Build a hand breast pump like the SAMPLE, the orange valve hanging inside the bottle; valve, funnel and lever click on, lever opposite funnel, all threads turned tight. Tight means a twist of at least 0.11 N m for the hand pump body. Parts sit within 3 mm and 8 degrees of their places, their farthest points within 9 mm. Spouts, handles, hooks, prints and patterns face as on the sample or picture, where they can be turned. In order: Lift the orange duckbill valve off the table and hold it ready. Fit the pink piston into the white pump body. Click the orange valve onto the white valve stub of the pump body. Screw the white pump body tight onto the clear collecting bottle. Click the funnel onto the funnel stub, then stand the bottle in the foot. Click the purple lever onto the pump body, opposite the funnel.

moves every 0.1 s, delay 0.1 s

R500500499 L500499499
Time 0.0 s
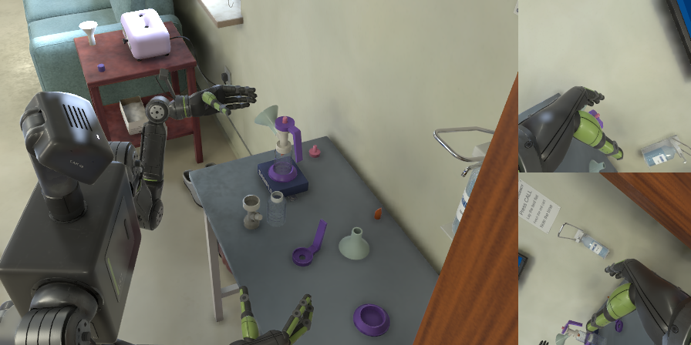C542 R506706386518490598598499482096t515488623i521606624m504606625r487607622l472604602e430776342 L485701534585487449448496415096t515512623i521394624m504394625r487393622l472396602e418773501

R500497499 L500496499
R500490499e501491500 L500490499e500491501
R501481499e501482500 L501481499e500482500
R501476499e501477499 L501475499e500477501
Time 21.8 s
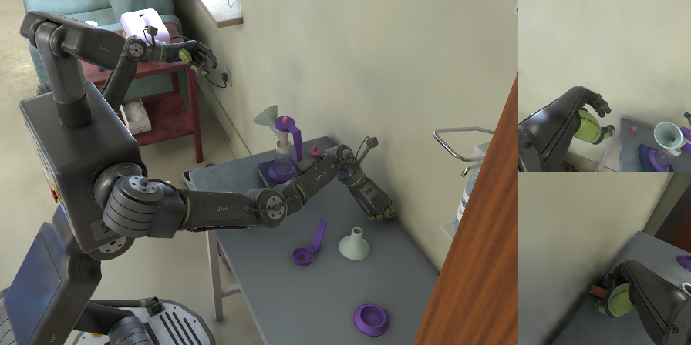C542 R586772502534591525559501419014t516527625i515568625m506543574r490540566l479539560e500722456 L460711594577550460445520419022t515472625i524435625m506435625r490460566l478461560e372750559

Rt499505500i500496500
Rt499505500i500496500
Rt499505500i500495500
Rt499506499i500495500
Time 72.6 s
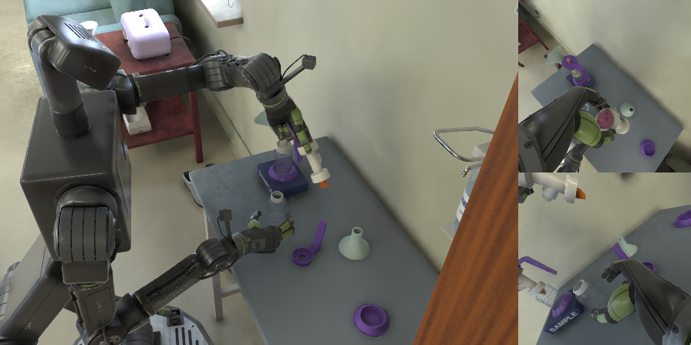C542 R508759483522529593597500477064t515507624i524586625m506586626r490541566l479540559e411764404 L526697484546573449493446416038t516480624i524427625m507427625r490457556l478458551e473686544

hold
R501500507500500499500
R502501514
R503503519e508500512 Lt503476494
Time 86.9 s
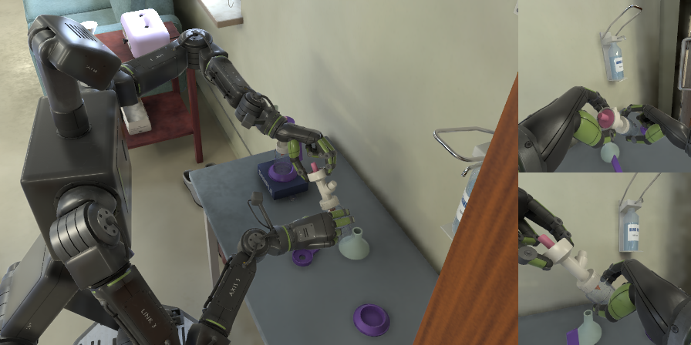C542 R544733457558553562578442477044t515517624i523576625m506576625r490542556l478542551e462740367 L533710476536574443414551511037t516479624i523426625m506428625r490458556l478458551e454683571

R502496500492485510500 L500498498520539472500
R501496499494487509500 L499499498518534476500t500477494m500511497r500499500
R500497499496492506500 L498499498512524483500e508489490
R499498500497495504500 L498500499508516489500
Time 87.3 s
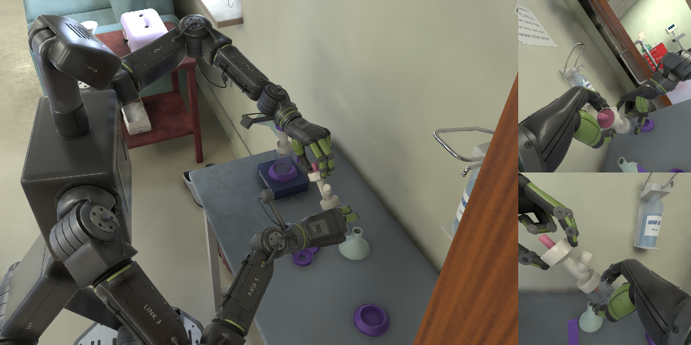C542 R545733458537567565588452499044t515517624i523576625m506576625r490542556l478542551e470726359 L534710475537576446458565563037t515479624i523426625m506428625r490458556l478458551e455672568

R499498500497495504500 L498500500507513491500
R500497500497495504500 L498499499507513491500
R500497500497495503500 L499499498507513491500
R500498500496493505500 L499499499510519486500
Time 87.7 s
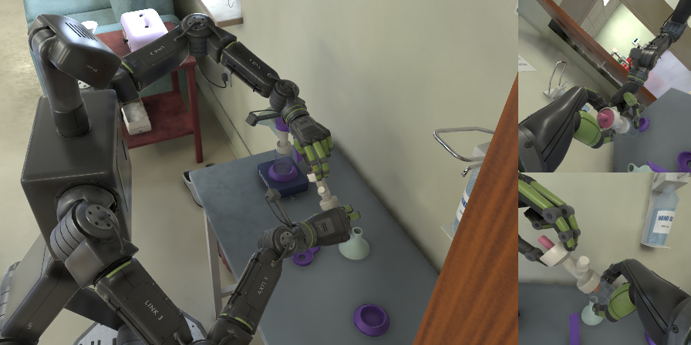C542 R544733457528571564590458508044t515517624i523576625m506576625r490542556l478542551e473719357 L534710475537576447484561577037t515479624i523426625m506428625r490457556l478458551e458671565

R501498500494490508500 L499499498516529478500
R502497500493487510500 L499499498520536473500
R503497500493486510500 L499499499522539472500
R502497500494489509500 L499499499518532477500
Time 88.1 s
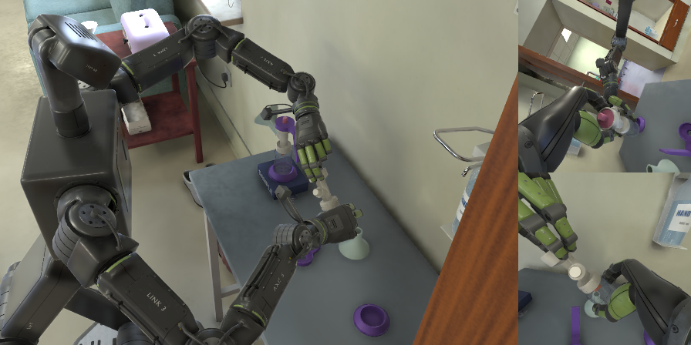C542 R545733457510579561592469524044t515517624i523576625m506576625r490542556l478542551e478708356 L534710474539576449533540585037t515479624i523426625m506428625r490457556l478458551e463668557

R499497501496493506500t503536489i499481496m500483495 L498498499511520486500
R498498501498496503500 L498498500506511492500
R498498501498497502500 L498499501505508494500
R498498501498497502500 L499499501504507494500
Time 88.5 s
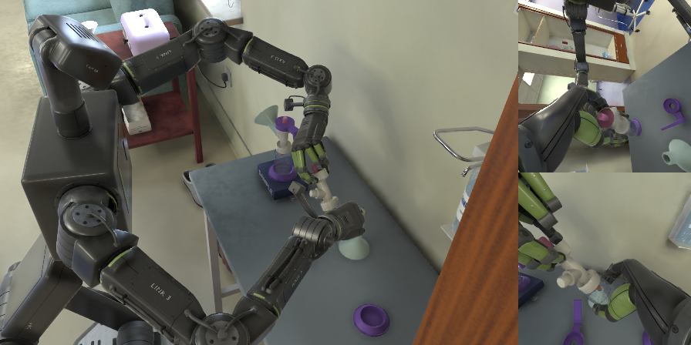C542 R545733457496582557590479537044t515517624i524576625m506576625r490542556l478542551e481700358 L534710474541576450567512573037t515479624i523426625m506428625r490457556l478458551e468665549

R499498501498497502500 L499499500504507494500
R499499501499497502500 L499499500504507495500
R499499501499498502500 L499499500504505495500
R499498501499499501500 L499499500503504496500
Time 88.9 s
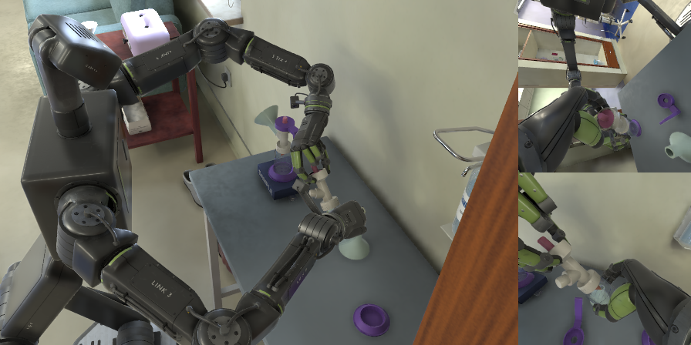C542 R545733457491584554589483541044t515517624i524576626m506576625r490542556l478542551e483699359 L534710474542576450576502565037t515479624i523426625m506428625r490457556l478458551e469664546

R498498501499498501500 L499499501503504497500
R498498501499498501500e503496503 L499499501503505496500
R499498501499498501500 L499500500503505496500
R499498501499498501500 L499499500502504496500
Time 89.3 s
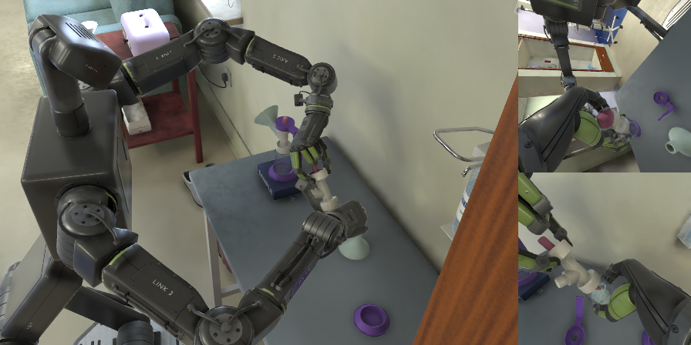C542 R545733457488584553589485544044t515517624i524576626m506576625r490542556l478542551e483698360 L534710474542576450580495560037t515479624i523426625m506428625r490457556l478458551e469663545

R499498501499498501500 L499499500502504496500
L499499501503504497500
R498498501499498501500t505536489 L499500501503504497500
L498500500503505496500
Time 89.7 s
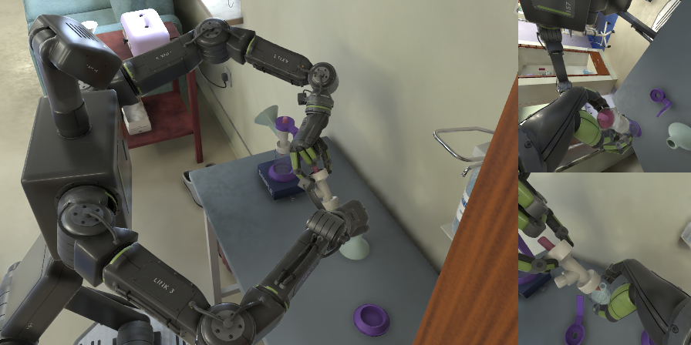C542 R545733457485585551588487546044t515517624i524576626m506576625r490542556l478542551e484698361 L534710474543575450583490555037t515479624i523426625m506428625r490457556l478458551e470663543

R499498501499498501500 L498499500503505496500
R499498501499498501500 L499499500503504496500
R499498501499498501500 L499500501502504496500
R499498501499498501500 L499500501502505496500
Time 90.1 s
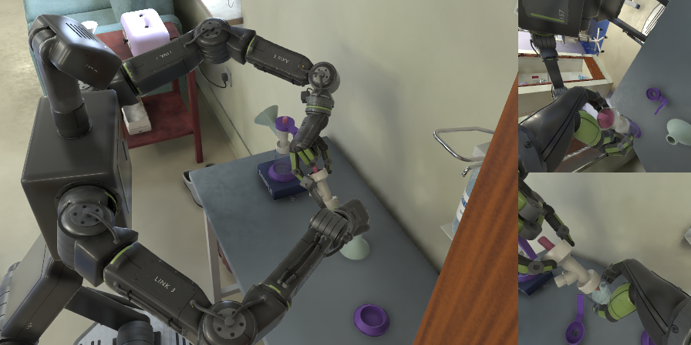C542 R545733457483585550587489548044t515517624i524576626m506576625r490542556l478542551e485698362 L533710474543575450586483548037t515480624i523426625m506428625r490457556l478458551e470662542

R498499501500501500500 L499499501500498501500
L499498500
R498499500 L498499500
hold
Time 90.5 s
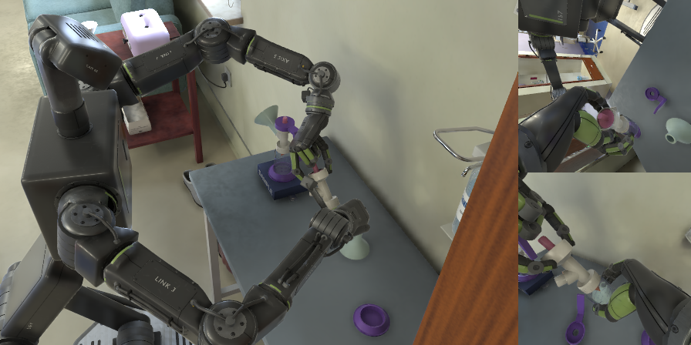C542 R545733458482585550587490548044t515517624i525576626m506576625r490542556l478542551e485698362 L534710474543575450586482548037t514479624i523426625m506428625r490457556l478458551e470662542

hold
L499499501502505496500
L499499501505510492500
L498499500507512491500
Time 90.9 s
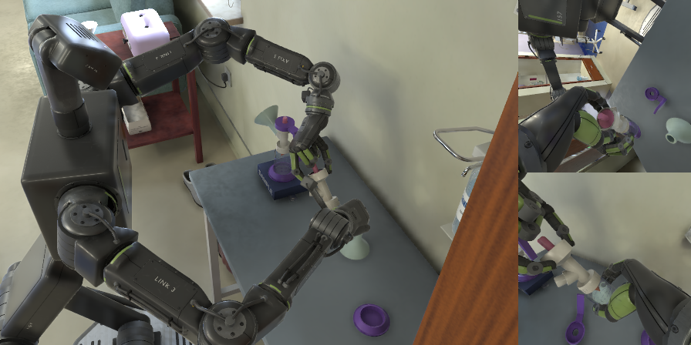C542 R545733457482585550587490548044t515517624i525576626m507576625r490542556l478542551e485698362 L533710474543575450587480545037t515479624i523426625m506428625r490457556l478458551e470661541

L498499500507511491500
L498499501504507494500
Lt497477494i499514497m501510497
R499498501500499500500
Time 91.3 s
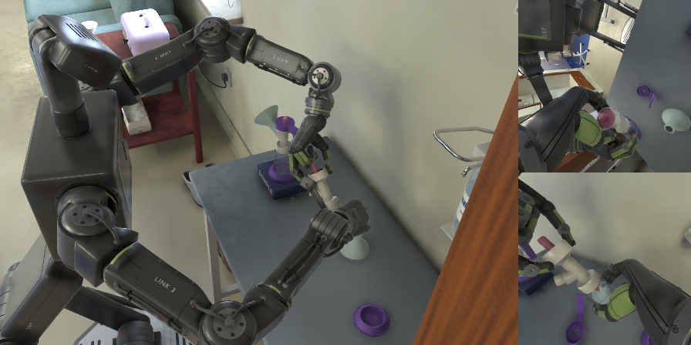C542 R545733457483585550587489548044t516517624i525576626m507576625r490542556l478542551e485698362 L533710473544574450589466530037t517480624i523426625m506429625r490457556l478458551e470659539

hold
hold
R498499501
hold
Lt496477494
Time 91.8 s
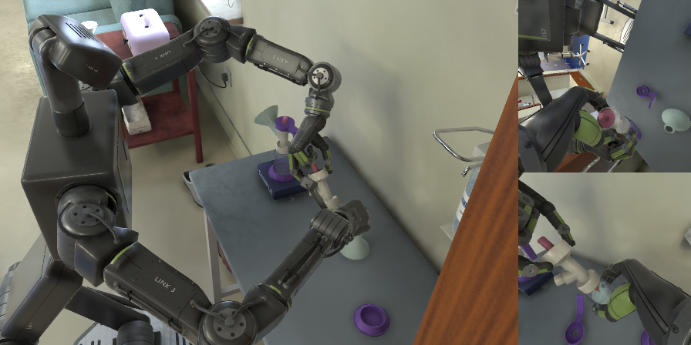C542 R545733457483585550587489548044t516517624i525576626m507576625r490542556l478542551e485698362 L533710474544574449589467530037t517480624i523426625m507429625r490457556l478458551e470659539

L498499502
hold
hold
hold
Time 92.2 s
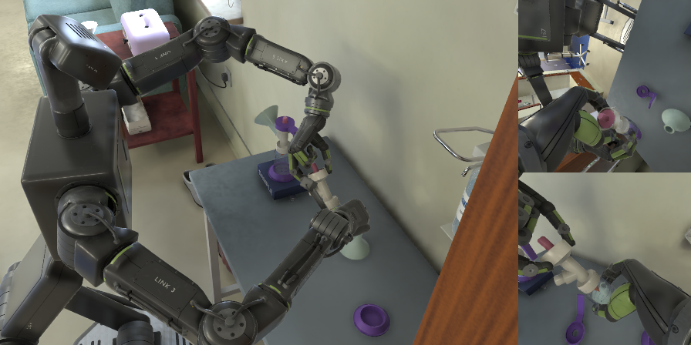C542 R545733457483585550587489548044t516517624i525576626m507576625r490542556l478542551e485698362 L533710474544574449589467530037t516480624i523426625m507429625r490457556l478458551e470659539

Lt497488498i500507499m500505499
Lt501500500i500500501m500501500
L498498502t500502500i500498500m500498500
R499499500 L497497503t500504500i500496500m500496500
R500502498499500499500 L495492506t499509500i500490500m500489500r500501502l500501501
R502504496499500497500 L492487509501501499500t499508500i500491500m500490500r500502504l501503503
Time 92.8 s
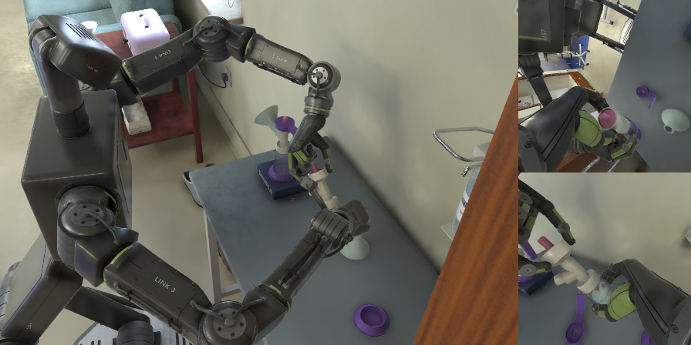C542 R545733457482585550587489549044t516517624i525576626m507576625r490542556l478542551e485698362 L533710474544574450589466529043t517483625i524424626m506426625r490457556l478458551e470659540

R503503498498499491500 L490483511503505496500t499505500i500496500r500501503l500501504
R505500501497499484500 L491482512505510493500m500498500r500501506l500501503
R506499502496499481500 L496486510508515490500t499500500r500501505l500501505
R509498503496499480500 L500492506511518487500r500501505
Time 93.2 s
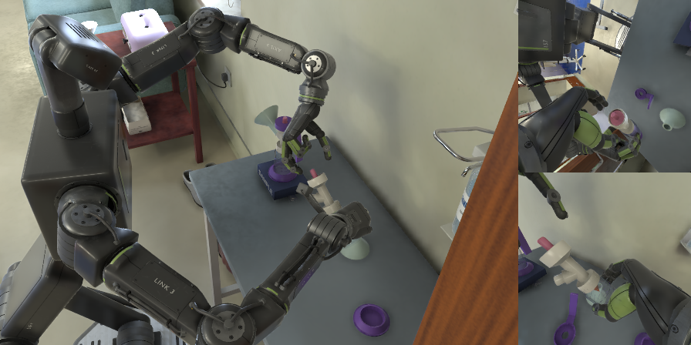C542 R548735456494588547584480550044t516517624i525576626m507576625r490542556l478542551e484699361 L530703479545574449589460521059t516490625i524416626m507417625r490459561l478460554e467654543

R512499503496499480500 L504495503512520486500r500500502l501500504
R513499504496499480500 L506497502511520486500r500500502
R514499505496499480500 L508499501511520486500
R515498505496499479500 L509501502511520486500e501492487
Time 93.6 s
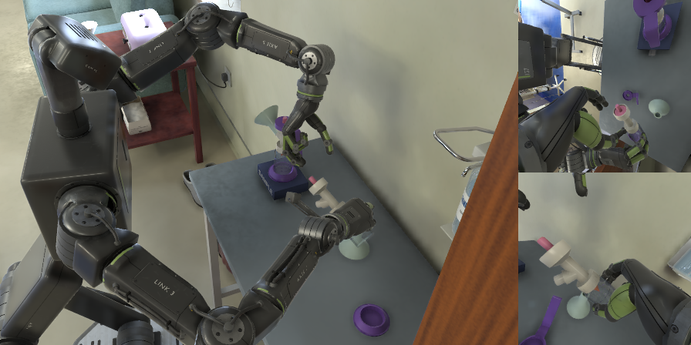C542 R554735457519589541574459553044t516517624i525576626m507576625r490542556l478542551e484701361 L532701480545573449580442488058t515490625i524417626m507417625r490460565l479461559e467650539

R516498504496499479500 L510503501511519486500
R516498505496499479500 L512505501511519486500
R516499505496499479500 L513508500511520486500
R516499505496499480500 L513510501511520486500
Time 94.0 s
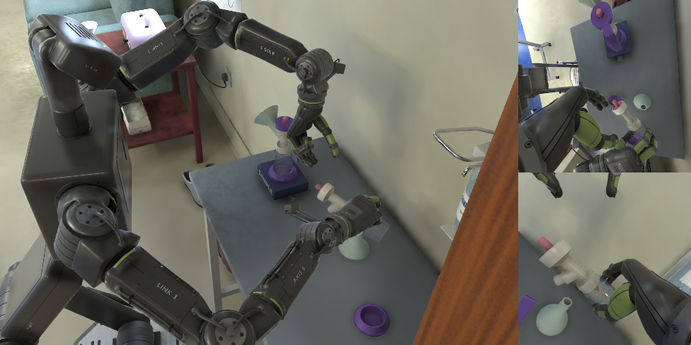C542 R562734459545581537558442557044t516517624i525576626m507576625r490542556l478542551e483709365 L537703480545572447558431456058t515490625i524417626m507417625r490460566l479461560e467648534

R515498504496499480500 L514512501511519485500
R514498505497499479500 L514514500511519485500t500496500i500504500m500505500
R513499504496499479500 L513516500511519486500
R512499504496500480500 L513518500511520486500t500496500i500504500m500505500
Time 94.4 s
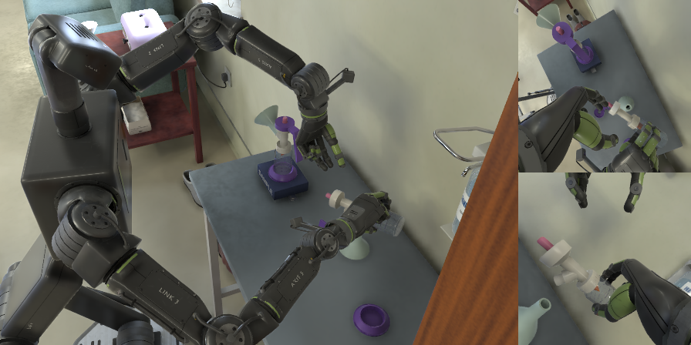C542 R571733460567566534537431562044t516517624i525576626m507576625r490542556l478542551e481720371 L544708480545571446526432432057t515489625i524418626m507418625r490460566l479461560e468648532

R511498504496499480500 L513520500511520486500t500496500i500505500m500505500e506513502
R510499503496499481500 L513521499511519486500t500496500i500505500m500505500e507519505
R510499503497500486500 L513522499511519485500t500496500i500506500m500505500e508521505
R508499503499500492500 L512523498511520485500t500496500i500506500m500505500e507522506
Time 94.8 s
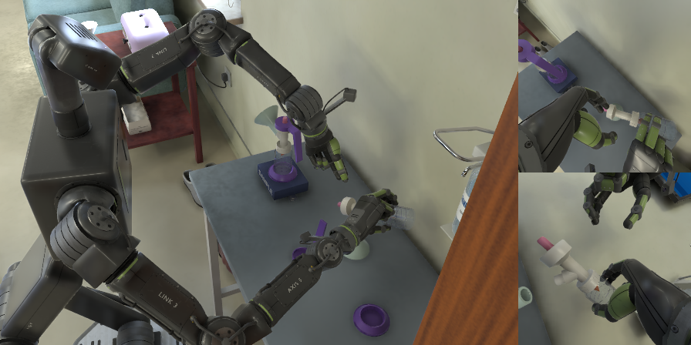C542 R577733461584545531515427567044t516517624i525576626m507576625r490542556l478542551e478732379 L550717479544571445490443418045t515484625i524424626m506425625r490460566l479461560e470653533

R499500501500500496500 L511524497511520485500t500495500i500506500m500505500e507526508
R490504500 L510524497511519485500t500495500i500506500m500505500e507529508
R485509499 L509523496511519486500t500495500i500507500m500505500e506527506
R485513498 L508522494511519486500t500495500i500507500m500505500e505529506
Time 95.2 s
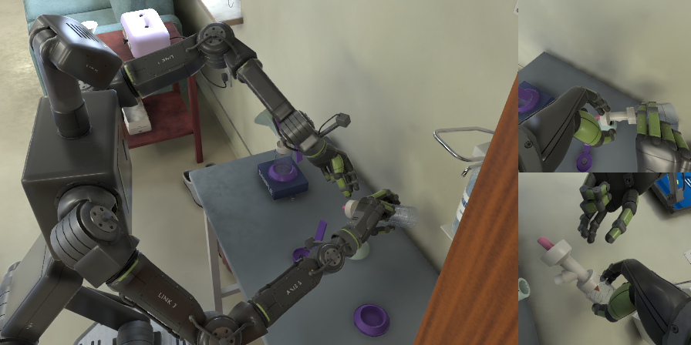C542 R578733462587539531509427568044t516517624i525576626m507576625r490542556l478542551e475736383 L555727478543571444459460418034t515480625i524430626m506430625r490460566l479461560e473663537

R490511498 L506519494509516488500t500495500i500507500m500505500e504523503
R496507500 L504514495506512491500t499494500i500507500m500505500e503516500
R498503501 L502506498503506495500t499494500i500506500m500505500
Lt500494499i500504499m500505500
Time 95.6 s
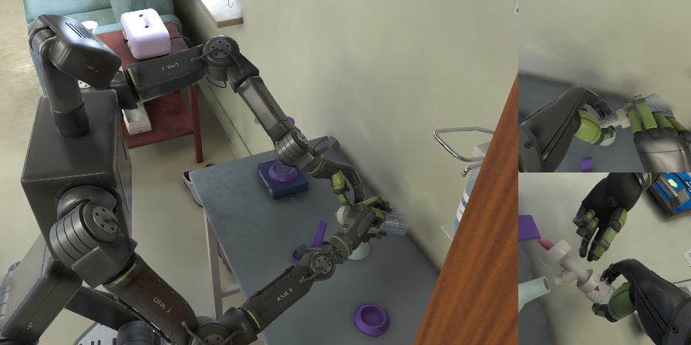C542 R574739461587539531509427567044t516517624i525576626m507576625r490542556l478542551e471741383 L559737475542571444432484429019t515473625i524440626m506437625r490460566l479461560e474672538

L499498501500500499500t500494499m500505500
R499498500 Lt500494500
Lt500496500
Lt500501500
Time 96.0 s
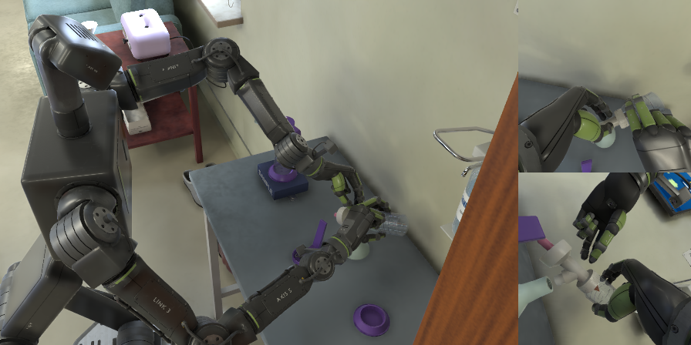C542 R573739461587539531509427567044t516517624i525576626m507576625r490542556l478542551e471741383 L559737475542571444430486430007t515466624i524444625m506443625r490460566l479461560e474673538

Lt501495498i499503499m500503498r500500499l500500499
Lt500499500i500499500m500501500r499500500l500501500
L500498501t501492498i500502499m500503499r500500499l500500499
Lt501487495i499505498m499506497r500500497l500500498
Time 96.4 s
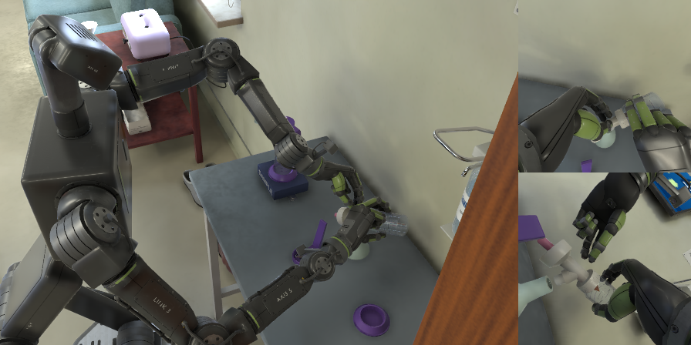C542 R573739461587539531509427568044t516517624i525576626m507576625r490542556l478542551e471741383 L559737475542571444430486430002t516462623i523445625m506445624r490460566l479461559e474673538

Lt502481492i498509496m499509495l501500497
Lt499506502i500497501m500496501r500500501l500500501
hold
L498500500l500500502
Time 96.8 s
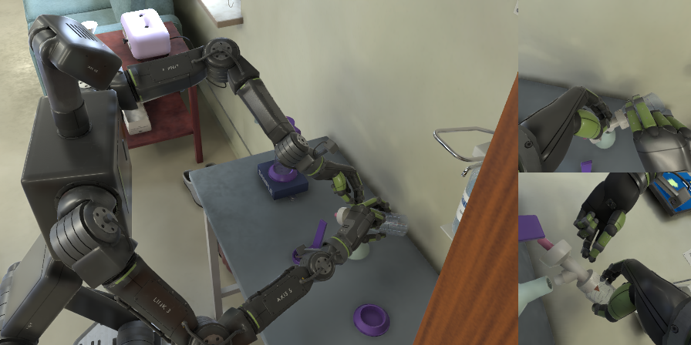C542 R573739461587539531509427568044t516517624i525576626m507576625r490542556l478542551e471741383 L559737475542571444430486430000t516456622i523446624m506448623r490460564l479461557e474673538

R499500500499500501500 L498503500i501499501m500498501
R499501500 L498505501499500499500
R499501500499500501500 L498505501
R499502501 L498504501
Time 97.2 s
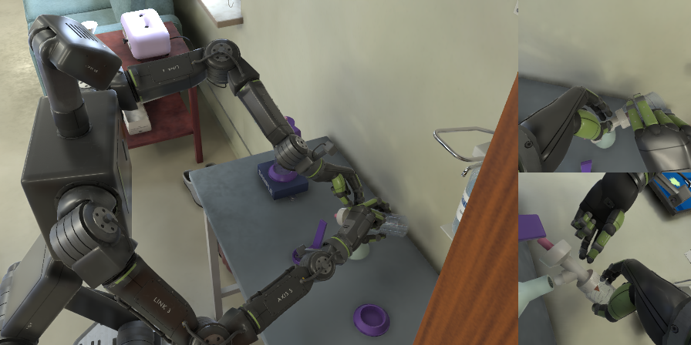C542 R574740461586540530510428568044t516517624i525576626m507576625r490542556l478542551e471740382 L559739475543570443430486430004t515463624i524443626m506443625r490460566l479461559e474674538

R499502500500500501500 L499504500499500500500
R499503500500500502500t502536489 L500504499
R499503500 L500504499
R499502501 L500504499
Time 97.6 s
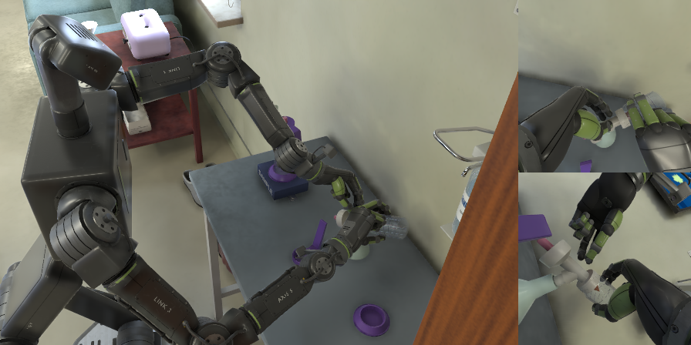C542 R574742461586542530512428569044t515517624i525576626m507576625r490542556l478542551e472740382 L559741475543570442430485430004t515463624i524444626m506443625r490460566l479461559e475676538

R498503501 L499505499
R498503501 L499505499
R499504500 L500504499
R499504500 L500504499
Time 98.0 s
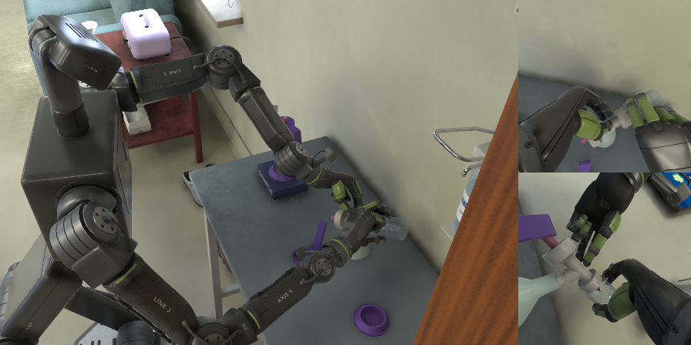C542 R574743461585542530512428568044t515517624i525576626m506576625r490542556l478542551e471741383 L560744475543570442430485430004t515463624i524444626m506443625r490460566l479461559e475678537

R499504501 L500505499
R499506501 L501507499t499499500
R499499500 L499499501
Lt498497500
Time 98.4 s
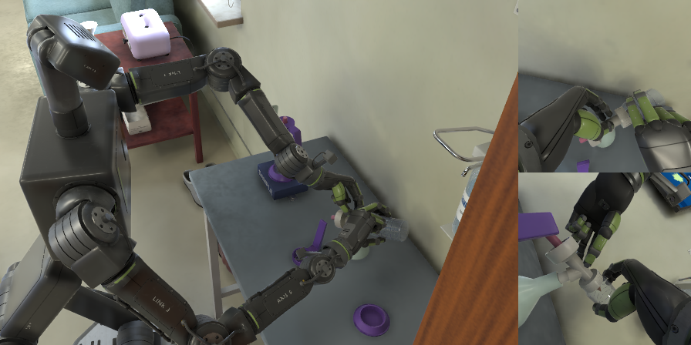C542 R574744461586542530512428568044t515518624i524577626m506577626r490542556l478542551e471741384 L560745474543569442430485430007t517465625i524444626m506443625r490460566l479461559e475679537

Lt498497500
L499499500t498497500
Lt498497499
Lt498497499
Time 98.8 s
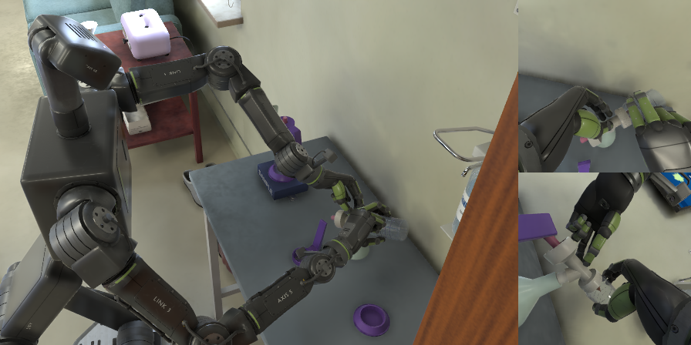C542 R574743461585543530512428568044t515518624i524577626m506577626r490542556l478542551e471741383 L560744475543570442430485430005t515463625i524444626m506443625r490460566l479461559e475679537

R499498501 L499498501
R499496501 L499494501t499497499
R499494501500500497500 L499491501
R498492502501500493500 L499490500t501500500
R497493502501500493500 L499492500t501502500
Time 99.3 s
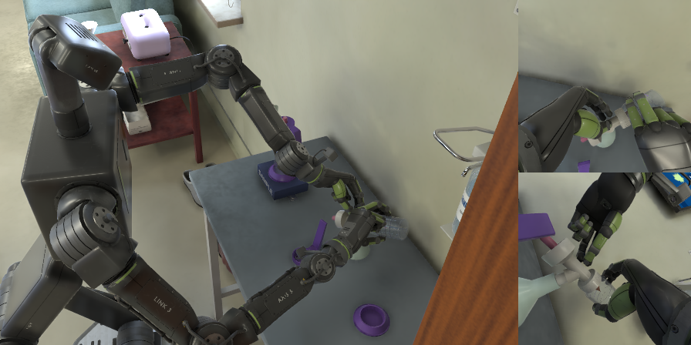C542 R574742461586541530511428568044t515518624i525577626m507577626r490542556l478542551e471741383 L560742475543570442430485430002t514461624i524444626m506443625r490460566l479461559e475677537

R498495501501500496500
R499497500
hold
hold
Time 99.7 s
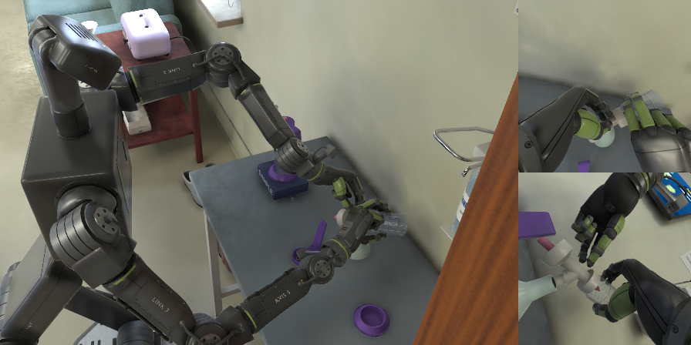C542 R574740462588535531506426568044t515518624i525577626m507577626r490542556l478542551e469743386 L560741474543570443430485430004t515462624i524444626m506443625r490460566l479461559e475676538

R499500500 L498500500
R499502500 L498502500
R499504500t504535489i497480495m499481494 L499504500
R499504500 L499504501
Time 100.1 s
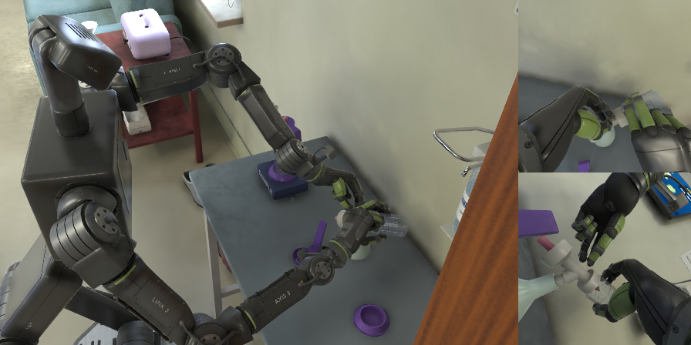C542 R574742461588535530506427568044t515518624i525577626m507577626r490542556l478542551e469744386 L560741474543570442430485430004t515463624i524444626m506443625r490460566l479461559e475677538

L499502501
hold
hold
L498499500
R499499501
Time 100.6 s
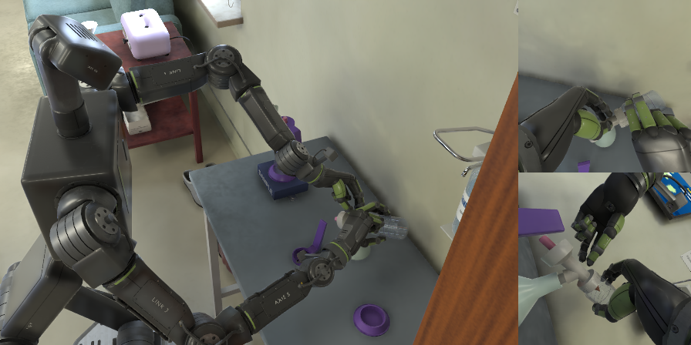C542 R574743461588535530506427568044t515517624i524577625m506576626r490542556l478542551e469744387 L560743475543570442430485430004t515463624i524444626m506443625r490460566l479461559e475678537

R499500501 L499501500500499500500
R499501501 L501503500501499499500
R500501500499500501500 L501504499501499498500
R500502500499500502500 L500504500
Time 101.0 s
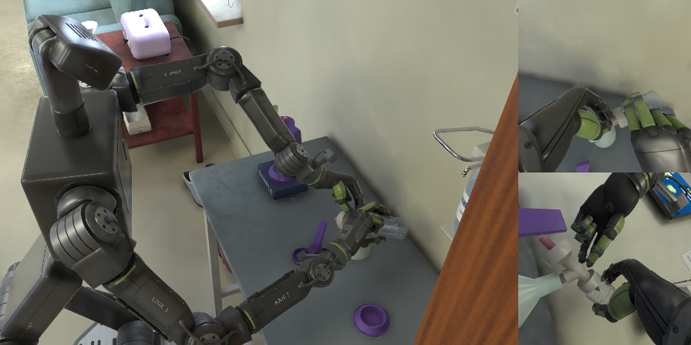C542 R574743462588536530506427568044t515517624i524577625m506576626r490542556l478542551e469745387 L560744474544570443431486429004t515463624i524444626m506443625r490460566l479461559e475679537

R500502500499500502500 L500505500499499501500
R500503501499500502500 L501504500
R500502501499500502500 L501503500499500501500
L500503500
